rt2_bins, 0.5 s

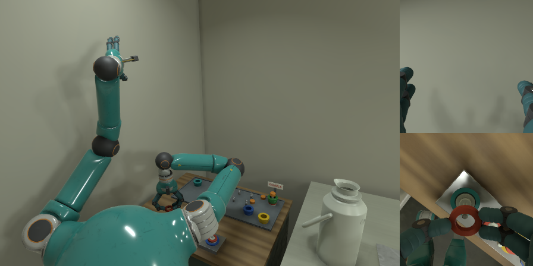R 375 -124 95, 1 0 -100, 12 -99 0, 30, tips 0 -26 130, 12 22 131, -12 21 131. L 461 9 731, 100 2 8, 8 -12 -99, 126, tips 0 75 145, 12 -74 147, -12 -74 147. Base. Camera -547 -184 756, 94 -9 -33, -11 -99 -5

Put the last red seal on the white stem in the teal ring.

0 128 128 126 128 129 129 224 128 132 126 128 125 126 128 125 126 128 128 128 128 128 128 0 128 128 128 128 128 128 128 128 128 128 128 128
